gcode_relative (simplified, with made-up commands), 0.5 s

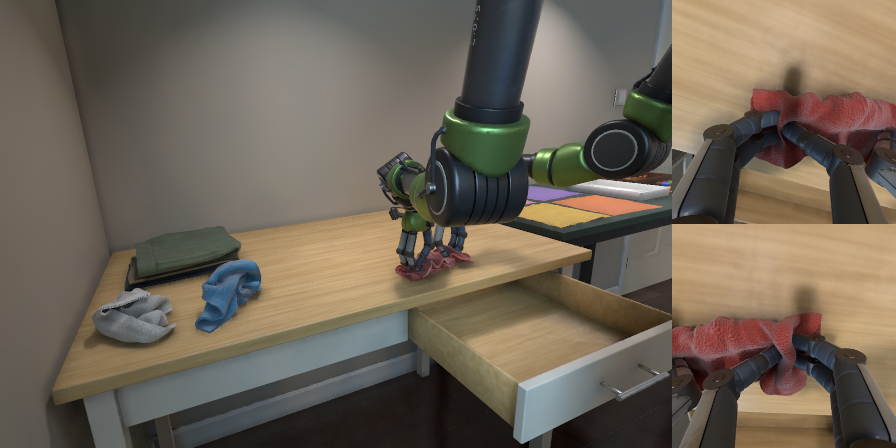R 550 -80 844, 2 -4 -100, 24 -97 4, 5, tips 0 -10 142, 12 13 145, -12 13 145. L 519 39 843, 0 4 -100, 26 -97 -4, 1, tips 0 7 141, 12 -12 144, -12 -9 144. Base. Camera -201 533 1184, 90 -36 -26, -38 -92 -5

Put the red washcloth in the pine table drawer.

T1 G91 G1 X-0.7 Y-3.3 Z14.7 A0.0 B0.0 C0.0 S0.0
T1 M100 (thumb) 0.0 1.1 -0.7
T2 G91 G1 X-2.6 Y2.6 Z15.0 A0.0 B0.0 C0.0 S0.0
